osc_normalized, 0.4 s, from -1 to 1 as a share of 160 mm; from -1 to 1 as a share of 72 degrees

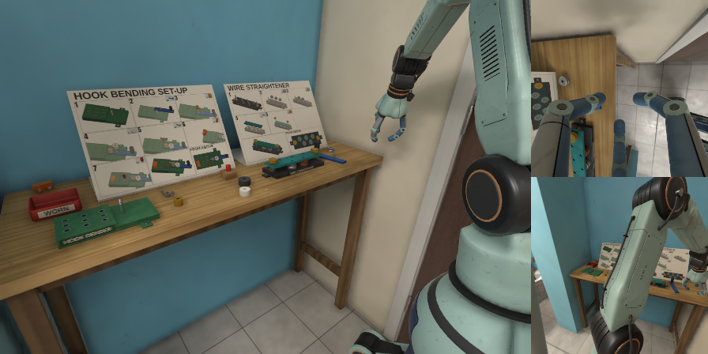R 308 -419 124, 22 -27 -94, -69 63 -34, 46, tips 0 -31 147, 27 15 146, -27 15 146. Base. Camera 18 533 364, 59 -70 -41, -76 -65 2

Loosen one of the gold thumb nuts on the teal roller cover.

[0.000, 0.000, 0.000, 0.000, 0.000, 0.000, 0.35, 0.000, 0.000, 0.000, 0.000, 0.000, 0.000, 0.000, 0.000, 0.000, 0.474, 0.243, 0.001]
